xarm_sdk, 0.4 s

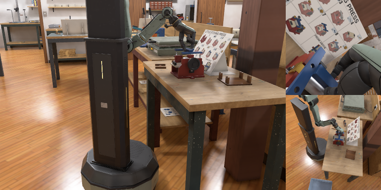R 157 -446 1057, -29 -20 -94, 56 -83 1, 12, tips 20 33 149, 21 74 150, 8 54 76, -14 52 68. Base. Camera -1486 -824 1300, 87 37 -32, 39 -92 0
arm.set_servo_cartesian([157.0, -445.6, 1057.1, 179.4, 20.5, 34.0])
arm.set_gripper_position(91)
arm.move_thumb(19.8, 32.5, 148.5)
arm.move_index(21.4, 73.5, 150.4)
arm.move_middle(8.3, 54.3, 75.6)
arm.move_ring(-13.5, 52.2, 67.7)
base.move(0.0, 0.0, 0.0)

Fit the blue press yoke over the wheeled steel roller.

arm.set_servo_cartesian([157.9, -446.0, 1050.8, 178.8, 20.6, 33.8])
arm.set_gripper_position(0)
arm.move_thumb(21.8, 53.0, 142.9)
arm.move_index(24.5, 53.1, 143.5)
arm.move_middle(8.3, 54.5, 75.7)
arm.move_ring(-13.5, 52.3, 67.7)
base.move(-0.3, 0.0, 0.0)
